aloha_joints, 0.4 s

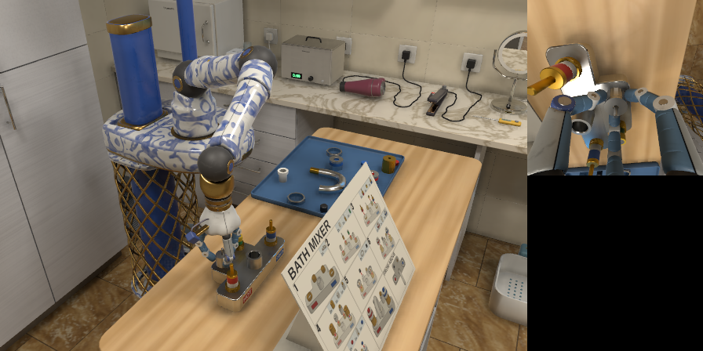R joints 13 66 -60 82 60 67 133, 430 -400 67, 0 0 -100, -81 58 1, 31, tips 0 -22 145, 20 12 146, -21 11 146. Torso joints 591. Base. Camera 959 -1096 810, -44 74 -52, 86 50 -2
[0.233, 1.159, -1.047, 1.428, 1.040, 1.168, 2.330, 0.22, 0.000, -0.022, 0.145, 0.020, 0.012, 0.146, -0.021, 0.011, 0.146, 0.591, 0.000, 0.000, 0.000]

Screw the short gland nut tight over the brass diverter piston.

[0.274, 1.094, -0.937, 1.434, 0.935, 1.098, 1.722, 0.30, 0.000, -0.029, 0.145, 0.026, 0.015, 0.146, -0.026, 0.015, 0.146, 0.591, 0.000, 0.000, 0.000]
